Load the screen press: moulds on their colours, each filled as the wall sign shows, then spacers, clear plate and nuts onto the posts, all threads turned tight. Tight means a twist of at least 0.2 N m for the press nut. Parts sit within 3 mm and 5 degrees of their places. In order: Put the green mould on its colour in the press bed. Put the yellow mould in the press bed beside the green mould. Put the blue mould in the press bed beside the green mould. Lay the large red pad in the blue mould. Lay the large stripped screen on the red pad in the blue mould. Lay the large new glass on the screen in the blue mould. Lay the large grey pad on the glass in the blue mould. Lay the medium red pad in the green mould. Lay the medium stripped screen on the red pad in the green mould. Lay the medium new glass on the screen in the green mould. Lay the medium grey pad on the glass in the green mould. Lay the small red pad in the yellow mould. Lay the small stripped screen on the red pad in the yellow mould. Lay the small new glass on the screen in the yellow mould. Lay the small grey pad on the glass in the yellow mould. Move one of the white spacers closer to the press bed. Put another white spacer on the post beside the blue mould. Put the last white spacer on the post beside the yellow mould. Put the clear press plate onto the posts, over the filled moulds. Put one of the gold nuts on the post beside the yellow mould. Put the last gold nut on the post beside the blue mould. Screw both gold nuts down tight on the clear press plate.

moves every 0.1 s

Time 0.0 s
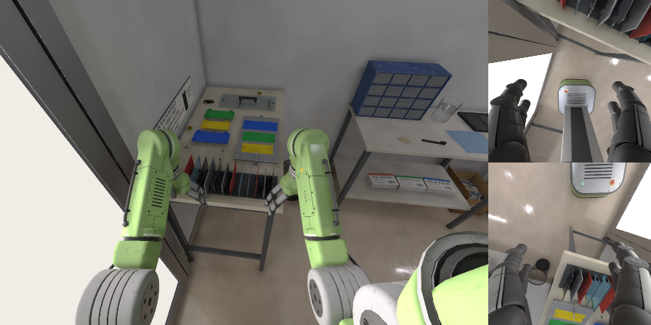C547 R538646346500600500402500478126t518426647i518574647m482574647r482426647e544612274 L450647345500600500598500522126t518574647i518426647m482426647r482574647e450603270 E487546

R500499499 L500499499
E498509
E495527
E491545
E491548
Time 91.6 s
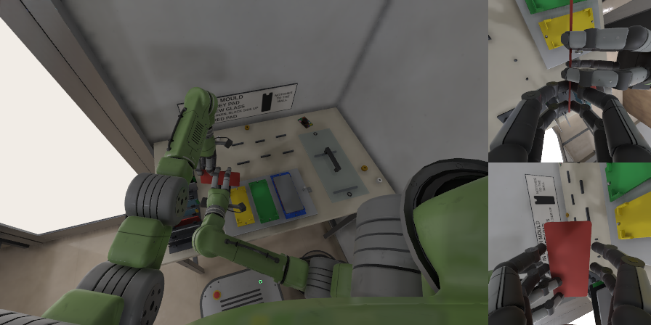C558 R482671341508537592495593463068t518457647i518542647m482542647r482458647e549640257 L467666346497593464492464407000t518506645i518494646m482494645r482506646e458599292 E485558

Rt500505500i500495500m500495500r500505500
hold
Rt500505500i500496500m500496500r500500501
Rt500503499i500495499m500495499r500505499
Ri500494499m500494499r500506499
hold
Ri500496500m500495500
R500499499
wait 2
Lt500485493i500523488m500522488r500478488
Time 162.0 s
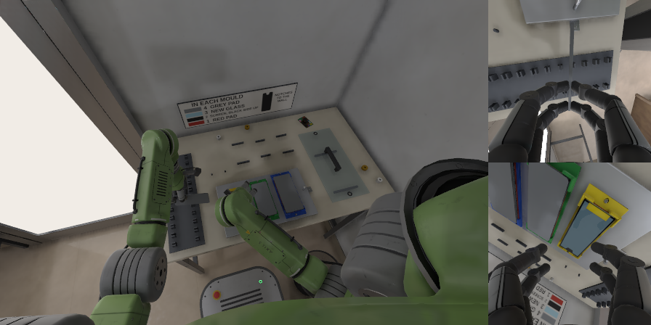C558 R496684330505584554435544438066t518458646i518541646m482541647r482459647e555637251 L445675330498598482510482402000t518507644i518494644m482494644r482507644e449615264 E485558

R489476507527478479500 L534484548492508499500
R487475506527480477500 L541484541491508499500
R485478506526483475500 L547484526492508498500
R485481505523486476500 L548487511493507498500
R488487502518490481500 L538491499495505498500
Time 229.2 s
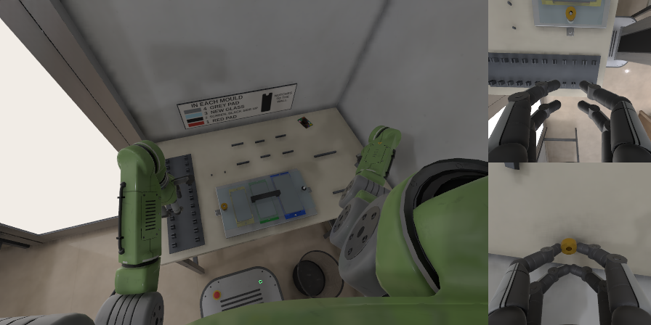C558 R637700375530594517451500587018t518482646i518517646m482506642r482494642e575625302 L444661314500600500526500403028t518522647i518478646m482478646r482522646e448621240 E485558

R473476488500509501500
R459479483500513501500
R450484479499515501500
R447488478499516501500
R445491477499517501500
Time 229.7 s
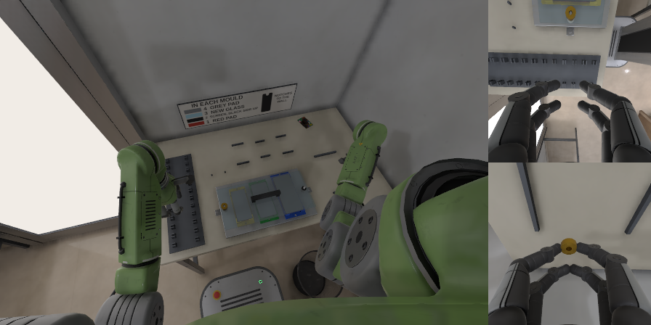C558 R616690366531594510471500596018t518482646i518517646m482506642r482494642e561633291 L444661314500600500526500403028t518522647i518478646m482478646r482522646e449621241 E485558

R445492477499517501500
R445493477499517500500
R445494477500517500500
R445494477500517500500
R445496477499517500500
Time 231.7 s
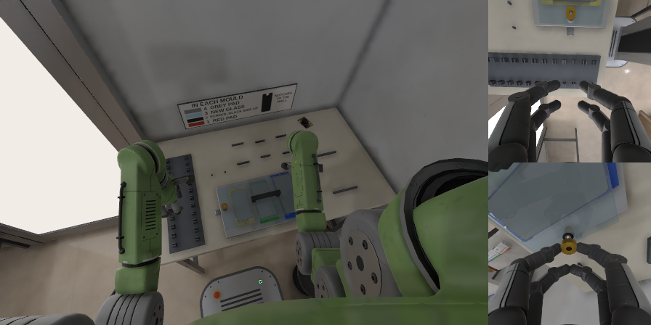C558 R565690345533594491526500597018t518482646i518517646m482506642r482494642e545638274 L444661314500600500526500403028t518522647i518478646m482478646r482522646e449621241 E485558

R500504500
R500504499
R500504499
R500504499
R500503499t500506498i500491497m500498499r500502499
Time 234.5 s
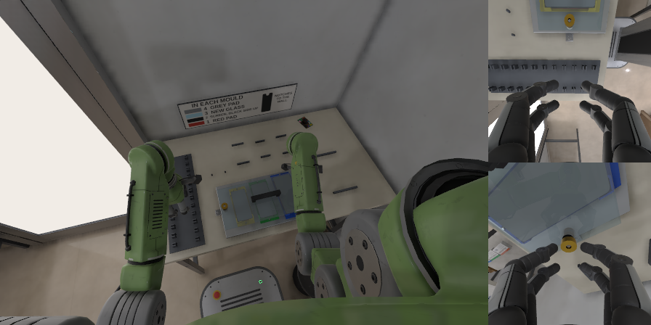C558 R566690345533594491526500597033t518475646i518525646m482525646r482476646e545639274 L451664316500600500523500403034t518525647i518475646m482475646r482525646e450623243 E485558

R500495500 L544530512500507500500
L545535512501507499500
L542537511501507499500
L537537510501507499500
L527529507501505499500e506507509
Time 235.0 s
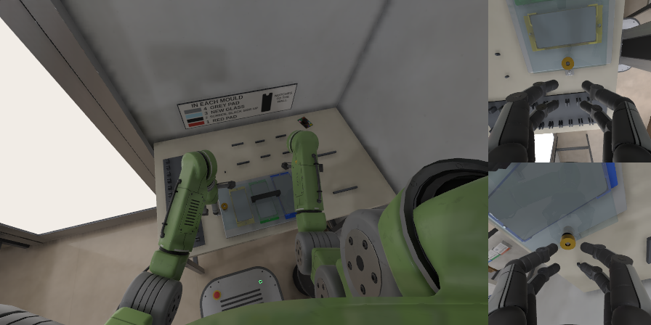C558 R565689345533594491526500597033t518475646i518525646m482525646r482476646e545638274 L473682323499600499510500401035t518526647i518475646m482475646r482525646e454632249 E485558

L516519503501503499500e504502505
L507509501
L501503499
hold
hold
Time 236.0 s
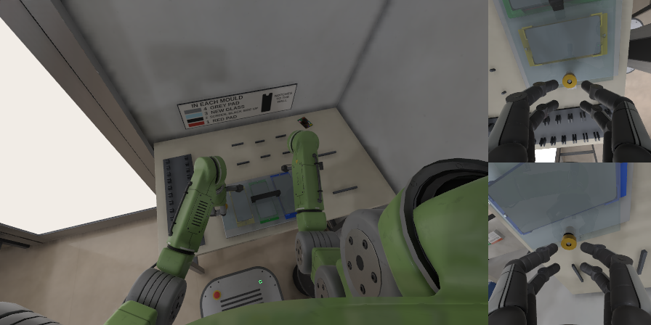C558 R566690346532594492503507600033t518475646i518525646m482525646r482476646e545638274 L477689324500600500508500400034t518525647i518475646m482475646r482525646e455633250 E485558

R499502506485453507500 L499510499
R498502507485450508500 L500510499
R496502506486449508500 L500507499
R495502505487448507500 L500504498t500497500i500502500m500502500r500498500
R493502503488448507500 L499502499t500495500i500505500m500508500r500492500
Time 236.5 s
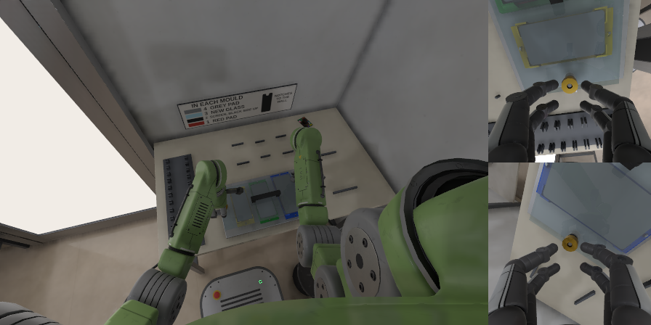C558 R564691350526596493423525558033t518475646i518525646m482525646r482476646e545635277 L477694324500600500508500400033t518524647i518475646m482475646r482525646e454634250 E485558

R492502501488448507500 Lt500495500m500509500r500494500
R492502500488447507500 Lt500495500i500504500m500504500r500495500
R492502499489447506500 Lt500495500i500505500m500504500r500496500
R492502497490448506500 Lt500501500
R492501496491447506500 Lt500495498i500507498m500507498r500494498
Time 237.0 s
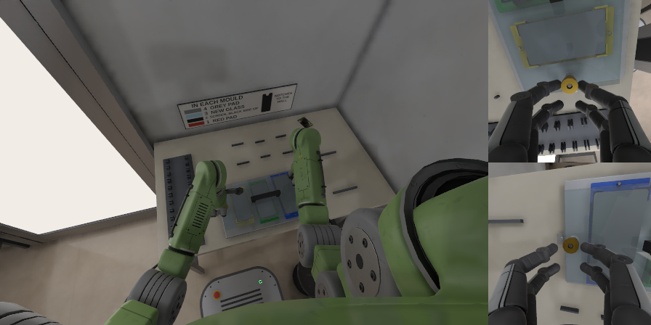C558 R560693350520598495408517465033t518475646i518525646m482525646r482476646e545633277 L477694324500600500508500400023t518519647i518480647m482483646r482517646e454634250 E485558

R493501494491447506500 Lt500489495i500515494m500513494r500487494
R494501493492447506500e500492493 Lt500484494i500521491m500518492r500482492e500501500
R496500492492447506500
R497499491493446505500 Lt500484494i500521491
R498500490494446505500 Lt500485494
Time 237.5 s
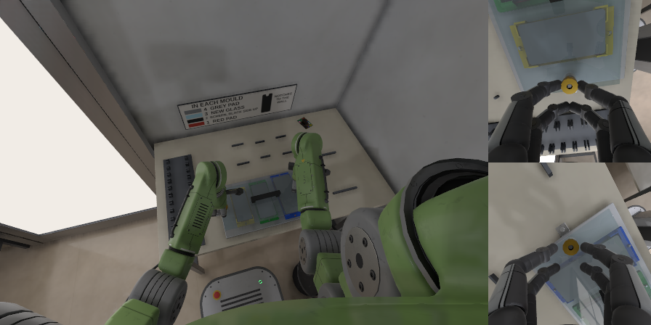C558 R557694347514599496478499402033t518475646i518525646m482525646r482476646e545631272 L477695324500600500508500400020t518517646i518481646m482495642r482506642e454635250 E485558

R500500490495447505500
R502500490495447505500
R503499491495446505500
R505499492496446504500
R506499493497446504500
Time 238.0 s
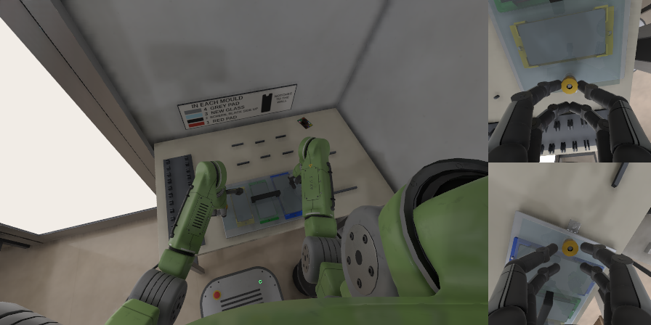C558 R558694343507600498569493428033t518475646i518525646m482525646r482476646e546628268 L477695324500600500508500400020t519517646i518481646m482495642r482506642e454635250 E485558

R507500494498446504500
R507500496499446504500
R507500497499448504500
R508500498499452503500
R506500499500463502500
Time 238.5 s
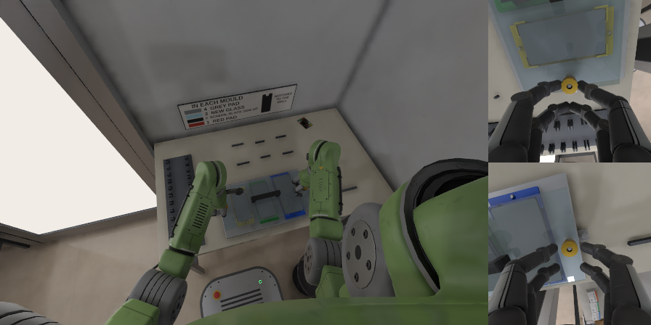C558 R562695342501600499599499514033t518475646i518525646m482525646r482476646e546625266 L477695324500600500508500400020t519517646i518481646m482495642r482506642e454635250 E485558

R503500499500476502500t501502500i500498500m500498500r500501500
R501499499500488501500t501504500i500496500m500495500r500504500
R500499499t500504500i500496500
Rt500504500i500496500m500495500r500504500
Rt500504500i500496500m500495500r500504500
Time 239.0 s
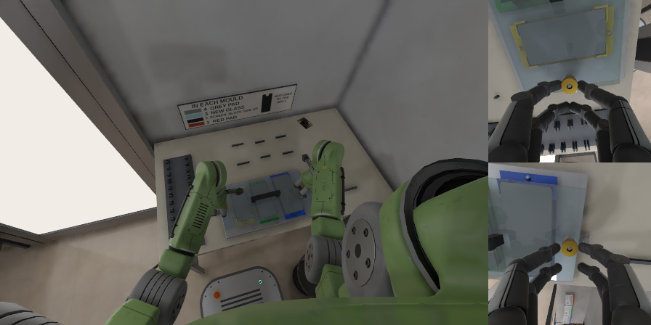C558 R563695342500600500593500537025t518480646i518521646m482520646r482480646e546625267 L477695324500600500508500400020t519517646i518481646m482495642r482506642e454635250 E485558

Rt500504500i500496500m500496500
Rt500501500i500501500r500504500
Rt500505498i500492497m500494497r500506498
Rt500510496i500484494m500486494r500513495
Rt500514494i500478491m500481492r500517492
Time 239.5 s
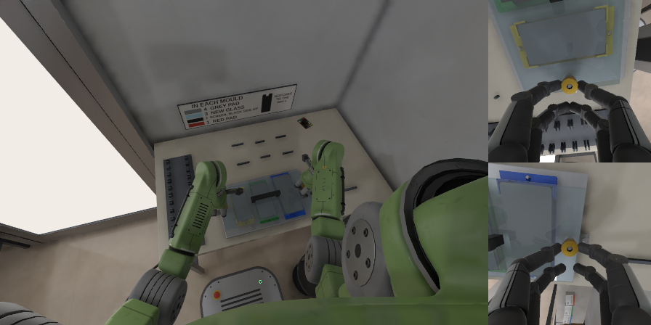C558 R563695342500600500593500536020t518482646i518519646m482511644r482488644e546625267 L477695324500600500508500400020t519517646i518481646m482495642r482506642e454635250 E485558

Rm500487494r500513494
Rt500515494i500478491m500491496r500509496
hold
hold
hold
R496499499500524500500 L500499503500524500500
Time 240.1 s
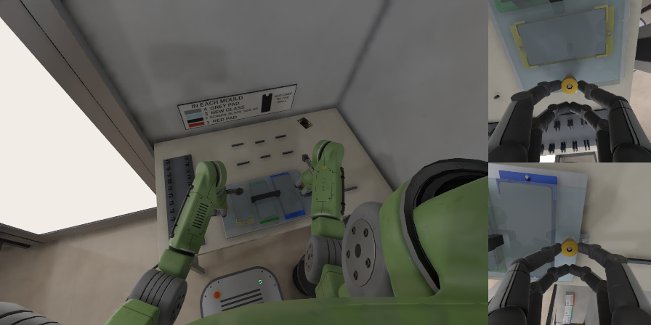C558 R563695342500600499593500536019t518483646i518518646m482505642r482493642e546625267 L477695324500600500508500400020t519517646i518481646m482495642r482506642e454635250 E485558

R492499498500549500500 L501499506500548500500
R490499500501559499500e499503498 L502499508500558500500e501498505
R490499502501559499500 L504499507500559500500
R491499504500559500500 L506499506500559500500
R492499505500560501500 L507499505500560500500
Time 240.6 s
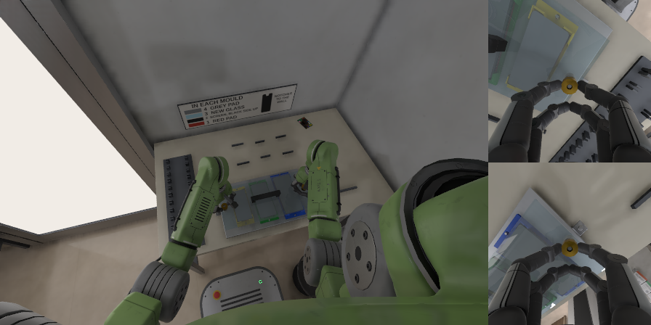C558 R559695343500600500582500442018t518483646i518518646m482505642r482493642e546627267 L478695328500600500421500438019t519518646i518482646m482495642r482506642e456633255 E485558

R494499507500560500500 L508499504500560500500
R496499508500560500500 L509499502500560500500
R498499509501560500500 L509499499500559500500
R499499509501560500500 L509499497500559500500
R501499508500560500500 L508499495500559499500
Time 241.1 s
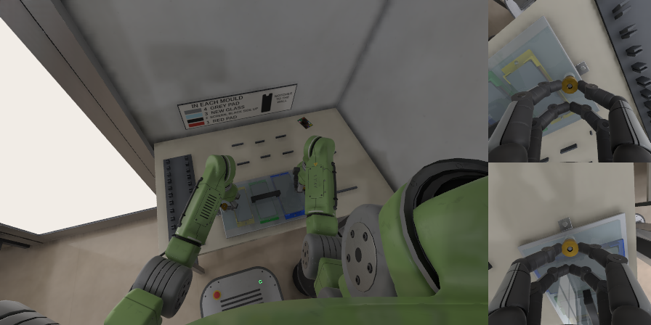C558 R557695347500600500486500401018t518484646i518518646m482505642r482493642e546631270 L483695329499600500409500541019t519517646i518482646m482495642r482506642e458631256 E485558

R503499508500560500500 L507499493500559499500
R505499507500560500500 L506499491500559500500
R507499505500559500500 L504499490500560500500
R508499503500559499500 L502499490500560500500
R509499502500560499500 L500499490500559500500
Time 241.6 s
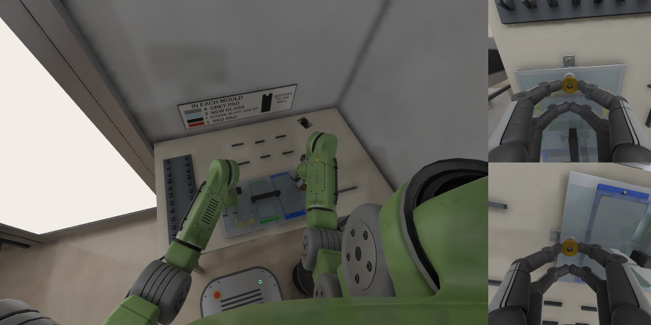C558 R560695350500600500406500467018t519483646i518518646m482505642r482493642e547633274 L486695325500600500494500600019t519517646i518482646m482495642r482506642e457629253 E485558

R509499500500560500500 L498499490500559500500
R509499498501560500500 L496499490500559500500
R508499496500560499500 L495499491500559500500
R507499494500560500500 L493499493500560500500
R506499493500559500500 L492499495500560500500
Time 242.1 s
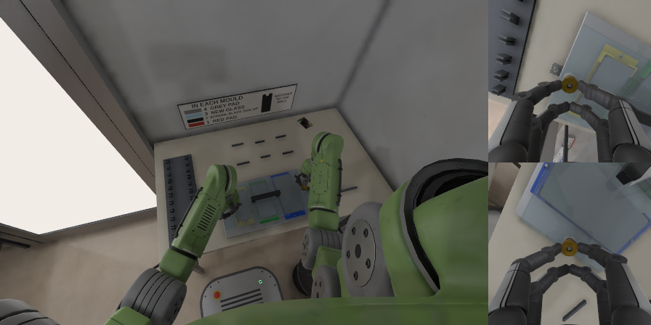C558 R565695349500600500427500569018t519483646i518517646m482505642r482493642e548636274 L484695321500600500586500552018t519517646i518482646m482495642r482506642e456627249 E485558

R504499491500559500500 L491499496500559500500
R503499490500560499500 L491499498500559500500
R501499490500560500500t500511496i500484494m500493497r500507497 L491499501500560500500t500489496i501516494m500506497r500493497
R498499490500560500500t500504499i500494498m500498499r500502499 L491499503500560500500t500497499i500506498m500502499r500498499
R497499491500556500500t500499500i500501500m500501500r500499500 L492499504501555500500t500501500i500499500m500499500r500501500
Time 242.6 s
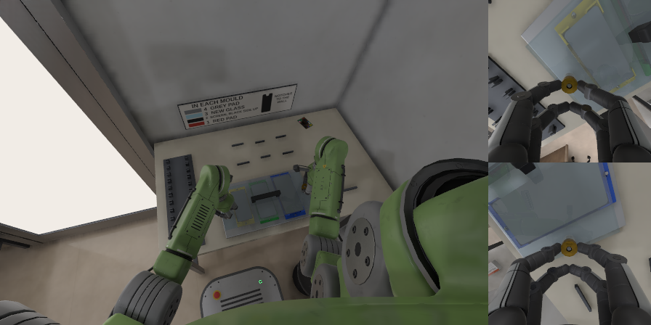C558 R566695345500600500527500596019t518482646i518518646m482505642r482493642e548639270 L479695321500600500586500449019t519517646i518482646m482494642r482506642e454624248 E485558

R497499494500535500500t500499500i500501500m500501500r500499500 L495499502501535500500t500501500m500499500r500501500
R499498498500508500500t500499500i500501500m500502500r500498500 L499499499500508500500t500502500i500498500m500498500r500502500
R501498502500476500500t500498500i500502500m500502500r500498500 L503499496500476500500t500502500i500498500m500498500r500502500
R503499506500453500500t500495499i500505499m500508501r500492501 L506499495500452500500t500505500i500495500m500492501r500508501
R502499508500442500500t500495500i500505500m500513503r500489503 L508499495500442500500m500488503r500511503
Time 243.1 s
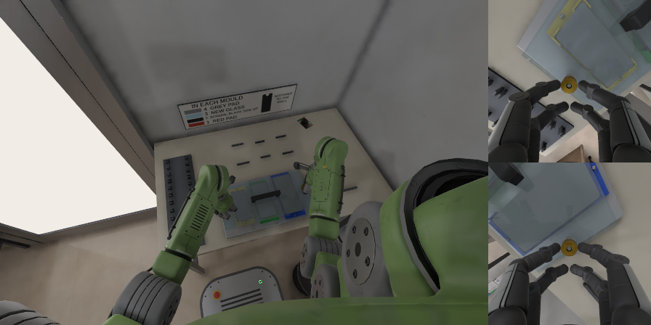C558 R566695345500600500523500597027t518478646i518521646m482509642r482489643e548639270 L479695321500600500588500453027t519521646i518478646m482490642r482511643e454624248 E485558

R500499508500440500500t500498500i500503500m500513503r500489503 L509499497500440500500i500498500m500488503r500512503
R497499508500439500500m500510503r500492503 L509499499500440500500m500491503r500509503
R495499508500439500500m500506502r500495502 L509500501500440500500t500501500m500494502
R493499507500440500500r500497501 L508500503500440500500r500503501
R492499505501440500500 L506499505500439500500
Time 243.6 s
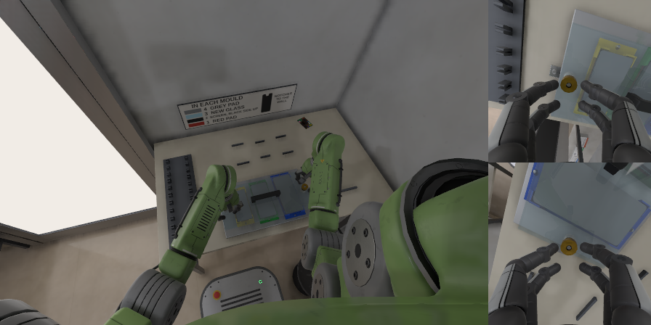C558 R564694350500600500424500564032t518476646i518524646m482523646r482477647e548636274 L484695321500600500582500557033t519524646i518475646m482477646r482523646e456628249 E485558

R491500502501440500500m500501500 L505499507500439500500
R491499501500440500500 L504499508500440500500m500499500r500501500
R490499499500440500500 L502499508500440500500
R490499497500439500500 L500499508501439500500
R491499495500439500500 L497500508501439500500
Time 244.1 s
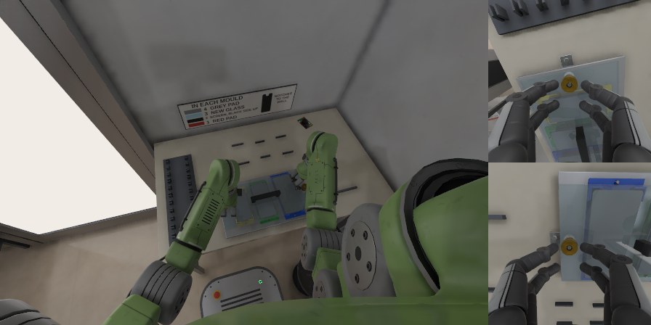C558 R560695350500600500408500461032t518476646i518524646m482524646r482476647e547634274 L486694325500600500486500599033t519524646i518475646m482476646r482524646e457631254 E485558

R492499493500440500500 L495500507500440500500
R494499491500440500500 L493499506500440500500
R495500490500440500500 L492499505500440500500
R497500490500440500500 L492499503500440500500
R499499490500440500500 L491499501500440500500
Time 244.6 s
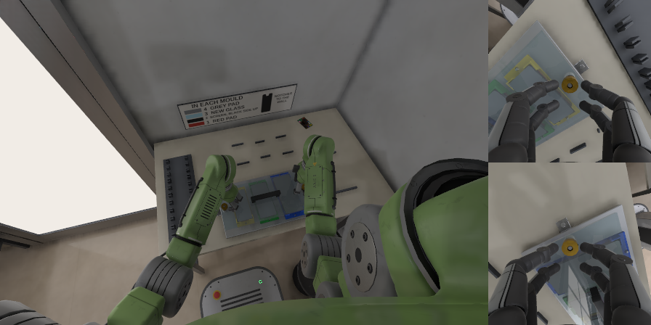C558 R557695346500600500494500400032t518476646i518524646m482524646r482476647e546632270 L483694329500600499405500532033t519524646i518475646m482476646r482524646e457633256 E485558

R502498490500440500500 L490500499501440500500
R504499490500439500500 L490500498501440500500
R505500491500439500500 L491500495500440500500
R506500492500440500500 L492499494500440500500
R508499495500440500500 L494499492500439500500
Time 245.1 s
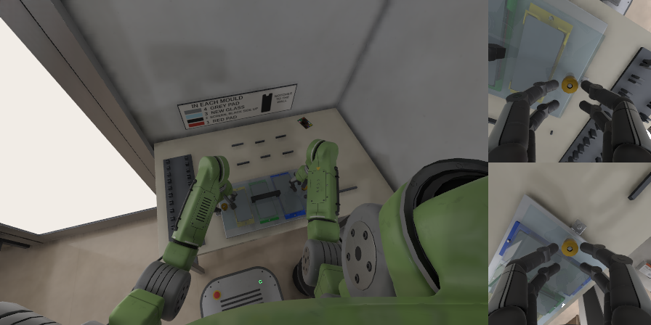C558 R559695342500600500586500450032t518476646i518524646m482524646r482476647e546630266 L478695328500600500429500430033t519524646i518475646m482476646r482524646e456636254 E485558

R509499497500440500500t500502500i500498500m500498500r500503500 L495500491500440500500t500498500i500502500m500502500r500498500
R509500499500439500500t500505500i500496500m500496500r500505500 L497501490500440500500t500495500i500504500m500505500r500495500
R508501500500444500500m500496500r500505500 L499501490500444500500i500504500
R505500500500464500500t500505500i500496500m500496500r500505500 L500500493500464500500t500495500i500504500m500505500r500495500
R501499499500486500500t500504500i500496500m500496500r500504500 L500500497500486500500t500495500i500504500m500505500r500495500
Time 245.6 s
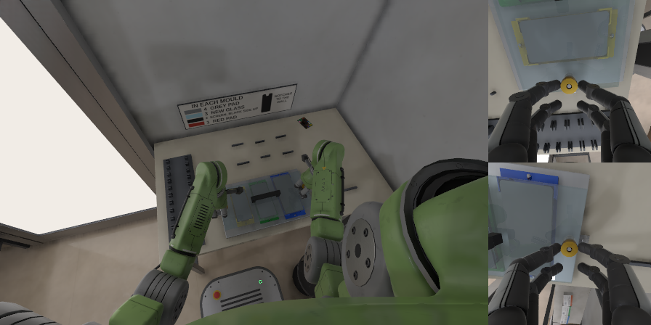C558 R563695342500600500591500542023t518481647i518520646m482520646r482481647e546627267 L477695324500600500517500401024t519519646i518479646m482480646r482520646e454639250 E485558

R500499499t501500500i500496500m500496500 Li500504500
Rt500503499i500496499m500496499r500505499 Lt500498499i500503499m500503499r500497499
R499499499500505500500t500509496i500488495m500489495r500512495 L499499500500504500500t500492497i500511496m500510496r500490496
R495499498500525500500t500515494i500481492m500483492r500518492 L499500503500525500500t500487494i500519492m500517492r500483492
R492499498500547500500i500480491m500485493r500515492 L500500507500547500500t500485494i500521492m500517493r500483493
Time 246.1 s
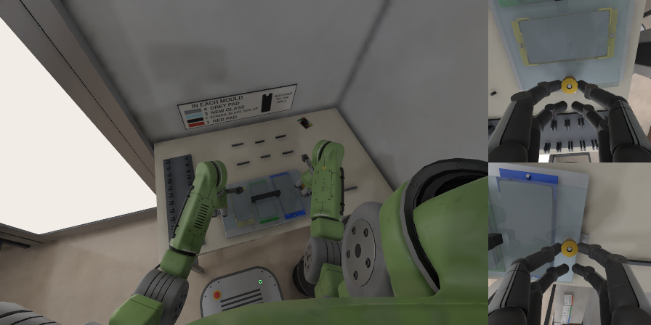C558 R563695342500600499595500531019t519483646i518518646m482508642r482494642e546627267 L477695324500600500505500400019t519517646i518482646m482492643r482508643e455638251 E485558

R490499499500558500500t500515494i500479491m500490496r500510495 L502499508500558500500t500485494i500521492
R490499501500561499500 L503499508500560500500
R491499503500561499500r500509497 L505499507500560499500
R492499504501561500500 L507499506500560499500i500520492
R493499506501561500500 L508499504501561500500t499486495i500519493m500508497r500492497
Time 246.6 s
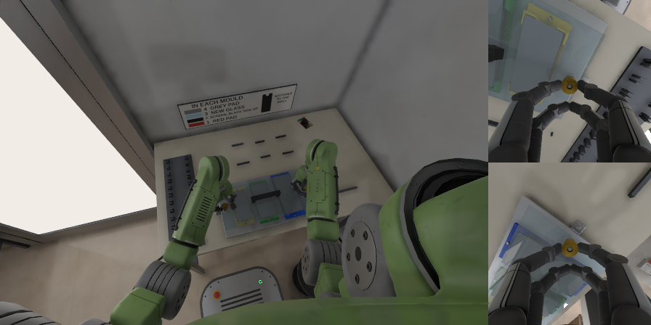C558 R558695343500600500571500430018t518484646i518518646m482507642r482495642e546631267 L479695328500600499414500448018t519517646i518483646m482494642r482506642e456636255 E485558

R495499507500561500500 L509499502501560500500i500518493m500507497r500493497
R497499508500561500500 L509499500500560500500t499487495i500517494m500506497r500494497
R499499509500561500500 L509499498500560500500i500515495m500505498r500495498
R501499508500561500500t500514495i500480492m500492497r500508496 L509499496500560500500t500489496i500514495m500504498r500497498
R503498508500561500500 L508499494500560499500i500513495m500502499r500498499
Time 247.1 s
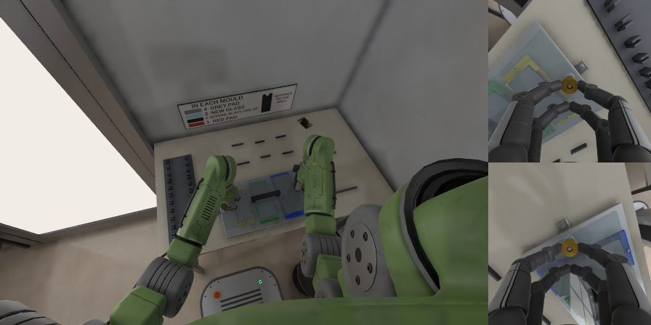C558 R557695347500600500469500405018t519483646i518518646m482507642r482495643e546634271 L484695329499600500415500553019t518517647i518482646m482494643r482506643e458634256 E485558

R505499507500561500500 L507499492500560499500t500490496i500512495r500498499
R506499505500561499500t500513495i500481493m500493497r500506497 L505499491500560500500i500511496m500501500r500498500
R507499503500561499500t500511496i500483494m500495498r500504498 L503500490500560500500t500491497
R508499502500561500500t500510496i500485495m500497499r500503498 L501500489500560500500i500512496m500502499r500498499
R509499500501561500500t500509496i500487495m500498499r500502499 L499499489500561500500
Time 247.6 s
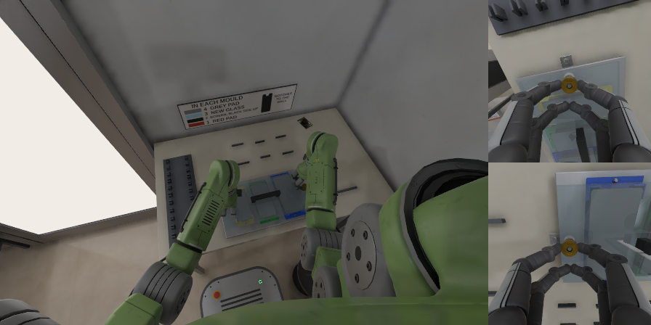C558 R561695350500600500401500486019t519483647i518518646m482507643r482495643e547636274 L486695324500600500508500600019t519517647i518482646m482493643r482507643e457632253 E485558

R509499498500561500500t500509497i500488496m500499500r500501500 L497499490500561500500i500511496m500501499r500499499e497494492
R508499495500561500500 L495500491500560500500e496493492
R507499494500561500500t500510496i500486495m500497499r500503498 L493500492500560500500t499492497r500499500e496494493
R506499492500561499500i501487495r500503498 L492499494500560500500i500511496r500500501e496495494
R504499491500561499500t500509497i501488496m500499499r500502499 L491499495500560500500r500499500e497495495
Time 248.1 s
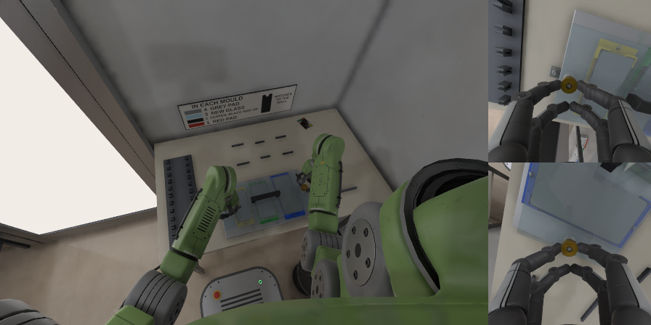C558 R565696348500600500444500583019t518483647i518518646m482508643r482494643e548639273 L483696321500600500593500537019t519516646i518481646m482493643r482507643e455630249 E485558

R502499490500561500500 L490500497500560500500m500501500r500499499e497494497
R501499490500561500500t500507498i500491497 L490500500500560500500t500495498i500508497m500500501r500500499
R498499490500561500500t500503499i500497499m500499500r500501500 L491499502500561500500t500498499i500503499m500501500r500501500
R497499490500557500500t500500499i500501500m500500501r500499500 L491499503500557500500t500501500i500499500m500500499
R497499494500536500500t500499500i500501500m500501500 L495499502500535500500t500501500i500499500m500499499r500501501
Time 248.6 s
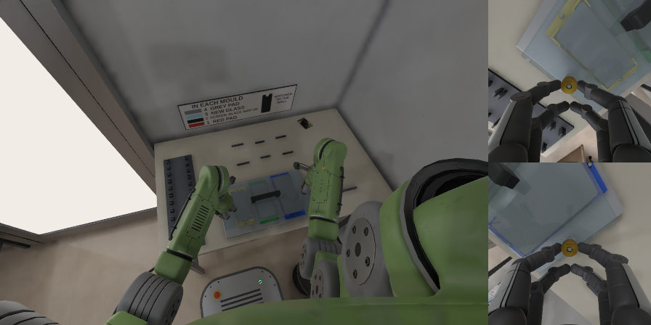C558 R565696344500600500548500588021t518482647i518519647m482508643r482494643e547641269 L478696321500600500577500436021t518517647i518480646m482493643r482508643e454627248 E485558

R499498498500508500500t500498500i500501500m500502500r500498500 L499498500500508500500t500502500i500498500m500497500r500502501
R501498503500476500500t500498500i500502500m500503500r500497500 L503499497500476500500t500502500i500498500m500496501r500503501
R503499506500453500500t500495500i500505500m500508501r500491501 L506499495500453500500t500505500i500495500m500491502r500509501
R502499508500442500500i500505500m500511502r500487502 L508499495500442500500t500505500m500489502r500512501
R500499508500440500500i500503500m500511503r500488503 L509499497500440500500i500498500m500489502r500511502
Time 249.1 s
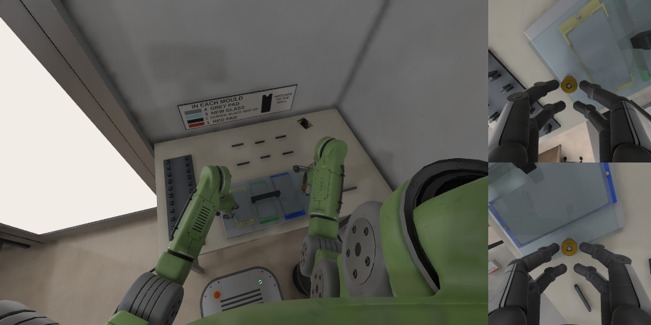C558 R566696346500600500505500600031t518477647i518524647m482516644r482485644e548640271 L480695320500600500597500476032t518523647i518475647m482484644r482516645e454628248 E485558

R497499508500439500500m500508502r500491502 L509500500500439500500m500492502r500508502
R495500507500440500500 L509500502500439500500i500501500
R494499506500440500500r500497501 L508499503500440500500m500497501
R493499505501439500500 L506499505500440500500
R491499503500439500500 L505499507500439500500
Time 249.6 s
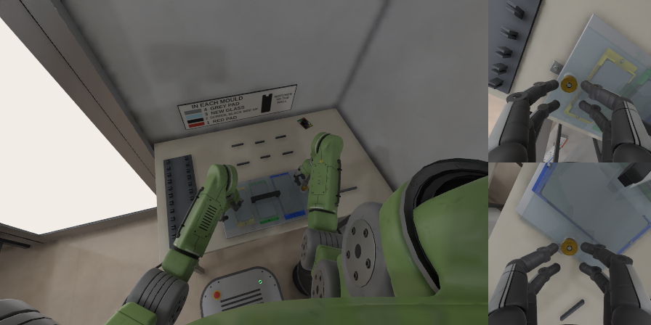C558 R564695350500600500413500548033t518476647i518525647m482523646r482476647e548638274 L485695322500600500565500576033t518524647i518475647m482476646r482524647e456631250 E485558

R490499501500440500500m500501500 L503499507500439500500
R490499500500440500500 L501499508500440500500
R490499497500439500500 L499500508500440500500
R491499495500439500500 L497500508500439500500
R492499493500440501500 L495499507500439500500
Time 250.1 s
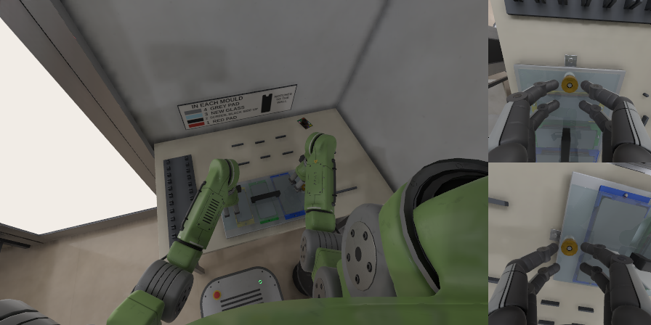C558 R559695350500600500418500443033t518476647i518525647m482524646r482476647e547636273 L485696326500600499461501592033t518524647i518475647m482476646r482524647e458633255 E485558

R493499492500440501500 L494499506501440500500
R495499491500440500500 L493499505500440500500
R497499490500440500500 L491499503500440500500
R499500489500440500500 L490499501500440500500
R501500490500439500500 L490500499500439500500
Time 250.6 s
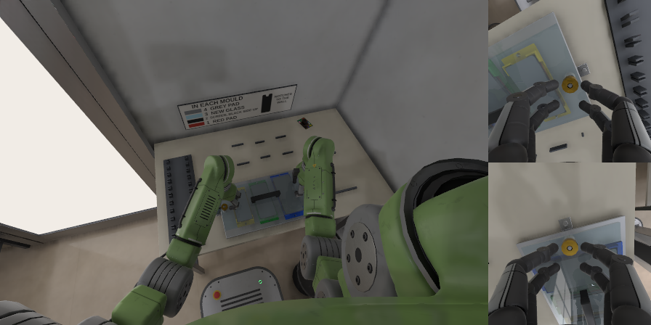C558 R557696345500600500513500401033t518476647i518525647m482524646r482476647e546634269 L482695329500600500400500507033t518524647i518475647m482476646r482524647e457635256 E485558

R503499490500440500500 L490500497500440500500
R505499491500440500500 L491500495500440500500
R506499492500439500500 L492499493500440500500
R508499495500439500500 L494499491500439500500
R509499496500440500500t500504500i500497500m500498500r500503500 L495500490500440500500t500497500i500503500m500503500r500497500
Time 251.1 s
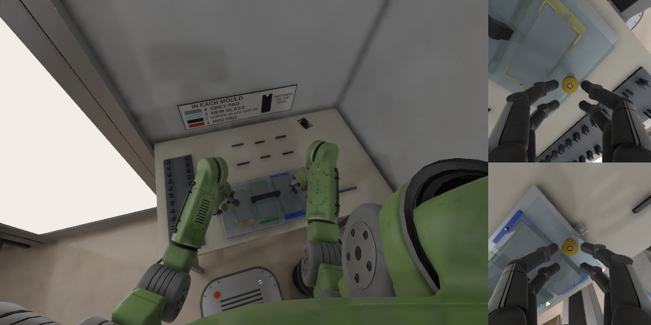C558 R560695342500600500595500467033t518476647i518525647m482524646r482476647e546632266 L477695327500600500449500414033t518524647i518475647m482476646r482524647e455638253 E485558

R509500498500440500500t500506500i500495500m500496500r500505500 L497501490500440500500t500495500i500505500m500505500r500495500
R508501500500444500500t500506500i500495500m500496500r500505500 L499501491500444500500t500495500i500505500r500494500
R505500500500464500500t500505500i500495500m500496500r500505500e501490503 L500500494500464500500t500495500i500505500m500505500r500494500e499503497
R502499500500486500500i500495500m500496500r500504500 L500500497500486500500t500496500i500505500m500504500
R500499499t500501500i500499500m500496501r500503500 Lt500495498i500508497m500507497r500493497
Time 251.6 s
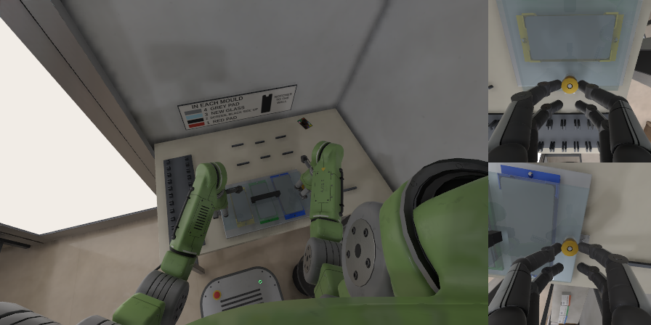C558 R563696342500600500591500542021t518482647i518520647m482519646r482482647e546628267 L477696324500600500523500403021t518518647i518481647m482482647r482517647e454640250 E485558

Rt500505498i500495498m500497499r500505498 Lt500490496i500515494m500514495r500486494
R499500499500505500500t500511496i500487495m500490496r500512495 L500500499500505500500t500486494i500521491m500518492r500482491
R496500498500525500500t500515493i500480491m500483492r500518492 L500499503500525500500t500486494m500513494
R493499498501547500500t500515494i500480492 L500499507500547500500t500485494i500522491m500510496r500490496
R491499499501558500500m500492497r500507497 L502499508500558500500
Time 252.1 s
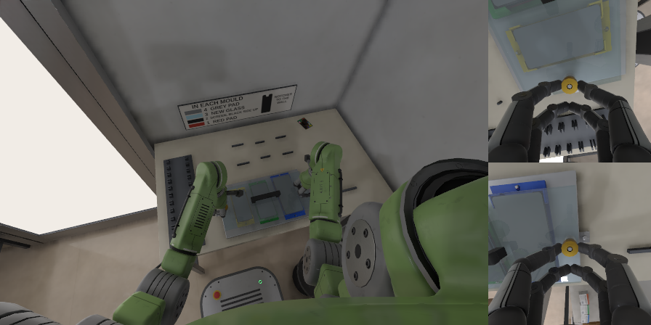C558 R562696341500600500600500508018t518484646i518518646m482507642r482495642e546629266 L477696325500600500488500401018t518517646i518482646m482494642r482505642e455640251 E485558

R491499501500560500500t500513495i500482493m500495498r500505498 L503499508500560500500t500485494
R491499503500561500500i500483494m500496499r500503499 L505499507500561500500
R492499505500561500500t500511496i500484494m500497499 L507499506500561500500t500486494i500520492m500508496r500492496
R494499506500561500500i500485495m500498499r500502499 L508499504500561500500t500487495i500519493m500507497r500493497
R496499507500561500500t501510496r500501499 L509499502500561500500i500517493m500506497r500494497
